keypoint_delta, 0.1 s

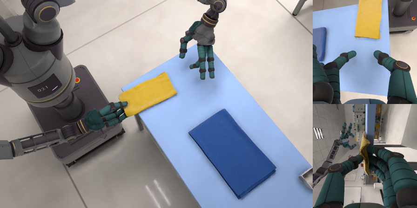R -260 1610 641, 89 -1 46, 1 100 0, 12, tips 0 -20 230, 37 19 233, 0 20 233, -37 20 233. L 108 1480 862, -40 81 -43, -54 17 83, 65, tips 0 48 232, 37 -164 206, 0 -45 235, -37 -164 206. Camera 2396, -4 93 37, 100 5 0

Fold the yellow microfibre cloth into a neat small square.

R500503501500511499499488499t500507498i500495499m500496499r500495499 L500500500502499496497501504t500500500i500500500m500501500r500500499
